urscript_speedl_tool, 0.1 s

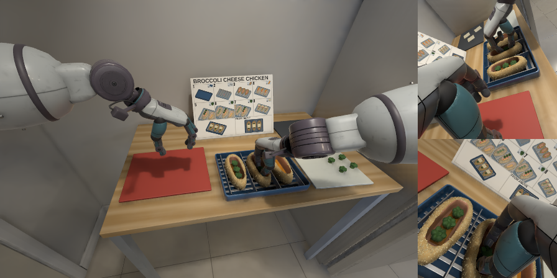R 195 451 408, -1 100 1, -17 -1 99, 9, tips 21 36 153, 24 77 155, 9 55 81. L -106 340 396, -1 100 -1, -90 -1 -43, 67, tips 22 -14 153, 30 -101 155, 6 -102 155. Base. Camera 1369, 0 61 79, 100 0 0

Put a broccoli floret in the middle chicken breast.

speedl(in_tool([-0.003, 0.013, -0.009, 0.36, -0.03, 0.00]), a=5) # right
rq_move(255) # right
set_thumb([0.001, -0.036, 0.007]) # right
set_index([-0.009, 0.037, 0.007]) # right
set_middle([0.000, 0.000, 0.000]) # right
speedl(in_tool([0.000, 0.000, 0.000, 0.00, 0.00, 0.00]), a=5) # left
rq_move(110) # left
set_thumb([0.000, 0.000, 0.000]) # left
set_index([0.000, 0.000, 0.000]) # left
set_middle([0.000, 0.000, 0.000]) # left
set_base([0.000, 0.000, 0.00])
